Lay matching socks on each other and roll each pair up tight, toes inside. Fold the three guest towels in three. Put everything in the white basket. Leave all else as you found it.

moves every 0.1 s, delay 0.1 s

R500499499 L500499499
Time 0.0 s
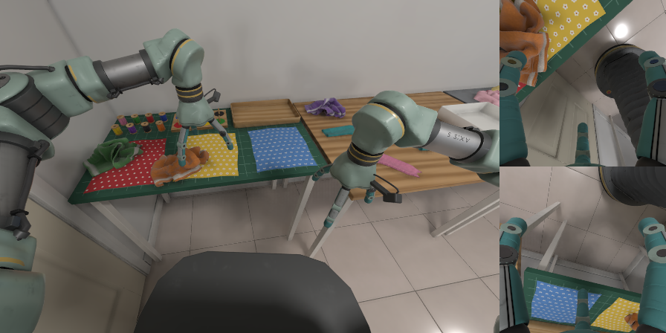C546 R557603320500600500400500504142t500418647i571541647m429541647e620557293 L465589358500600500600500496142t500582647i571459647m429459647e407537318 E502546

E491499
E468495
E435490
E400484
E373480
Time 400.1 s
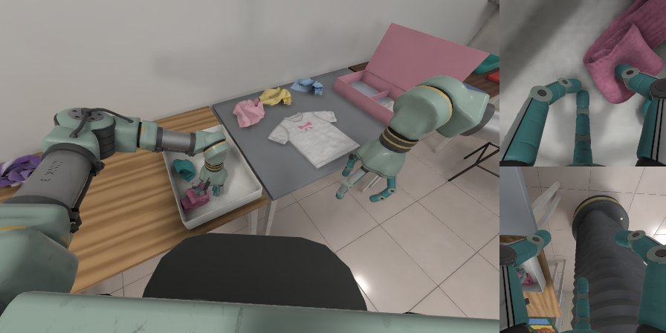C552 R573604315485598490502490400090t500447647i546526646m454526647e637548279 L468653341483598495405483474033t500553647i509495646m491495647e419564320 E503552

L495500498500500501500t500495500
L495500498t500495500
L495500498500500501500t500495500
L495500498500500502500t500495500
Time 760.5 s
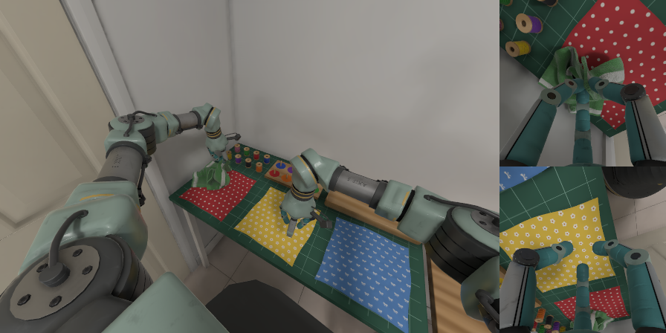C540 R536631335498600499401498490030t500477647i520512647m480511647e583565282 L470631423508597521562512423003t500517647i506499649m496498649e431560350 E537539

L495483500501498500500
L494478500501497500500
L493474500501496500500
L492470500502496500500
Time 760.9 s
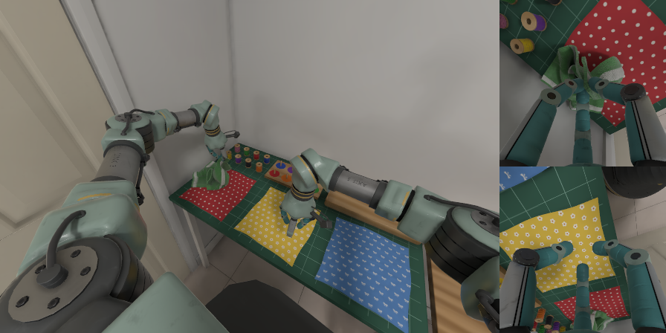C540 R536631335498600499401498490030t500477647i520512647m480511647e583565282 L468628424508597522563512424003t500517647i506499649m496498649e429558350 E537539

L492468500502496501500
L492467500502496500500
L492467500502496500500
L492467500502496500500
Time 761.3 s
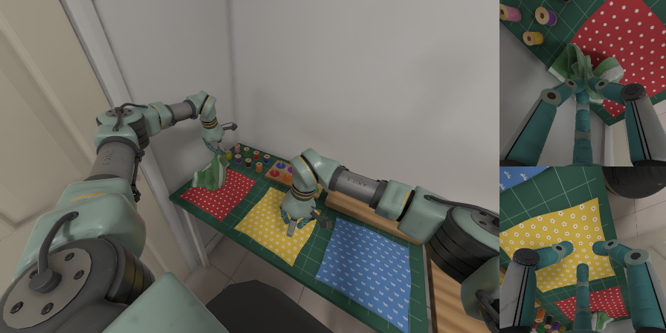C540 R536631335498600499401498490030t500477647i520512647m480511647e583565282 L466619425506597524567514427003t500517647i506499649m496498649e427554349 E537539

L494467500502496500500
L495466499502496501500
L496466498501495500500
L497466497501495500500
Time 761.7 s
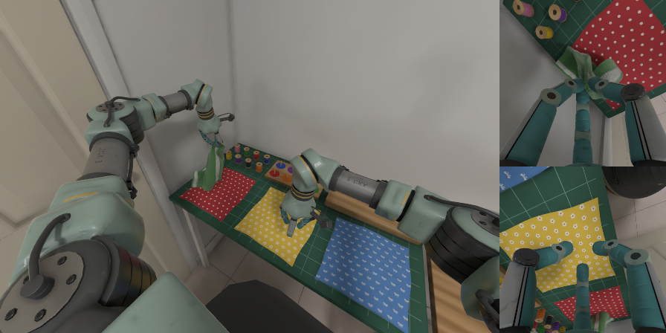C540 R533632335498600499401498489030t500477647i520512647m480511647e581566282 L461610424505596526570515430003t500517647i506499649m496497649e423551347 E537539

L498466496501495500500
L498466496502496500500
L498466496502496499500
L499466496502496499500
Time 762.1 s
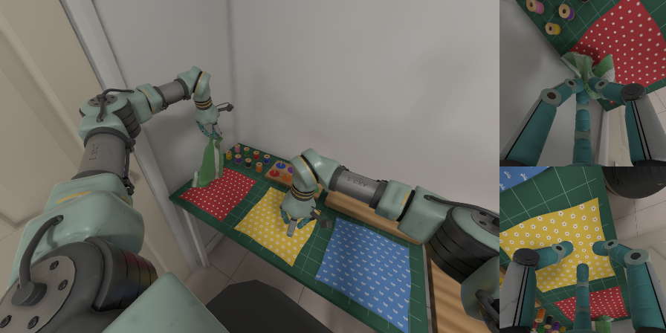C540 R536631335498600499401498490030t500477647i520512647m480511647e583565282 L463600425504596527573516434003t500517647i506499649m496497649e425546347 E537539

L499465496502495498500
L499465496502495498500
L499465496502496498500
L499465496501496498500
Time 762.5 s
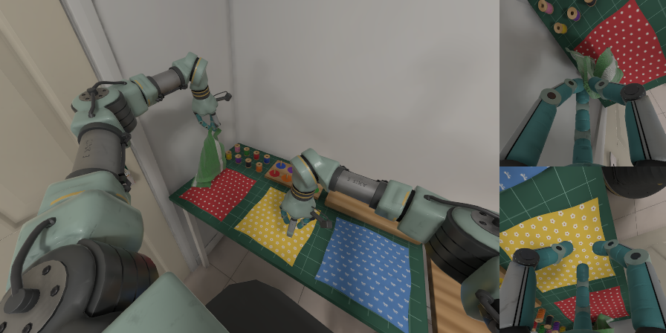C540 R533632335498600499401498489030t500477647i520512647m480511647e581566282 L459590423504595530577516438003t500517646i506499649m496497649e421543345 E537539

L499465496501496499500
L499465496502495499500
L499466496502495499500
L499466496502495498500
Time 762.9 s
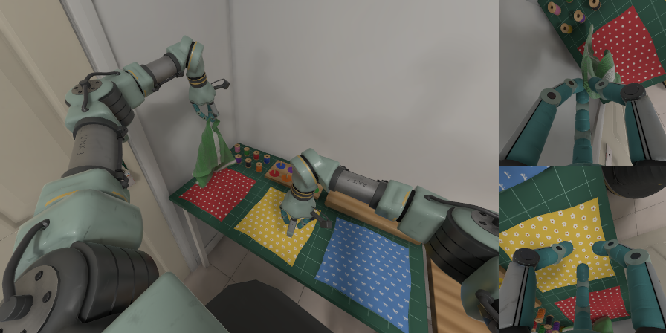C540 R533632335498600499401498489030t500477647i520512647m480511647e581566282 L459580423505595531580515442003t500517646i506499649m496497649e421539344 E537539

L499467496502496498500
L499468495502496498500
L500469494501496498500
L502470493500495498500
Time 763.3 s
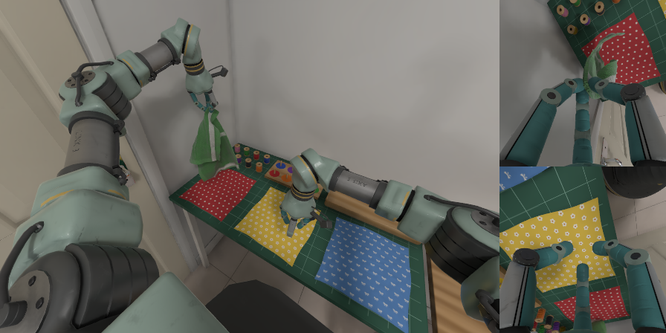C540 R536631336498600499401498490030t500477647i520512647m480511647e583565283 L462570423505594533582515445003t500516646i506499649m496497649e424534345 E537539

L505471491500494498500
L509471488500494497500
L512472485500494497500
L515473483499494496500
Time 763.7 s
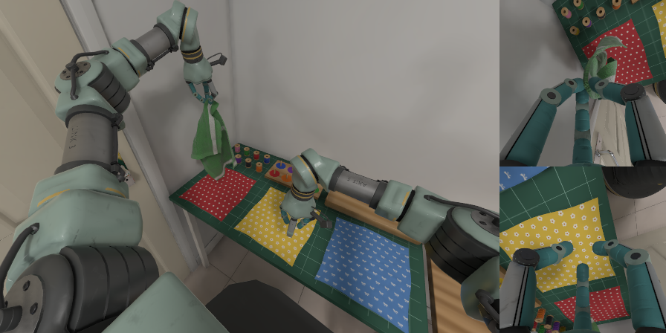C540 R533632335498600499401498489030t500477647i520512647m480511647e581566282 L460562421505594534586513451003t500516646i506499649m496497649e423531343 E537539

L516475482499495497500
L516477483499495497500
L514480484500496498500
L512484487500497498500
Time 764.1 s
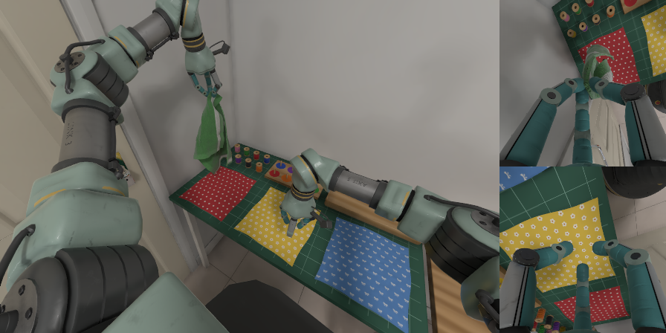C540 R536631336498600499401498490030t500477647i520512647m480511647e583565283 L467554417507594533589509455003t500516646i507500649m497497649e427526343 E537539

L508489490
L505493494500499499500
L502496496
hold
